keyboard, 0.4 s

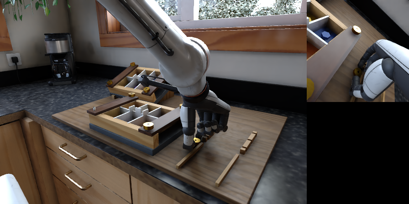R 116 316 525, -1 100 0, 56 1 83, 15, tips 24 41 155, 24 93 157, 9 62 105, -14 57 94, -30 56 84. Base. Camera 334, -1 33 94, 100 3 0

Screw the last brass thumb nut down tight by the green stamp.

> f2 w1 x6 thumb 0 5 0 index 1 -5 0
